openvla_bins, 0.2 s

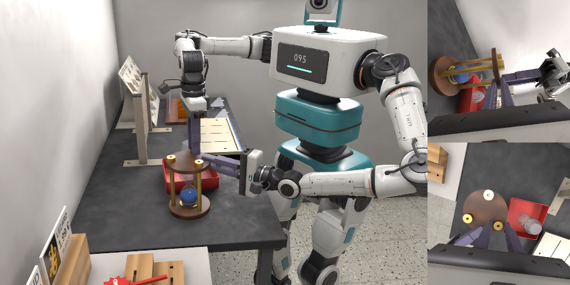R -59 16 1069, 0 91 42, -28 -40 87, 34. L -20 53 1042, -86 -22 46, 1 -91 -42, 10. Base. Camera 645, 0 -91 -42

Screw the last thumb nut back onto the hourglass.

128 128 128 128 52 93 68 128 128 128 128 128 128 3 128 128 128
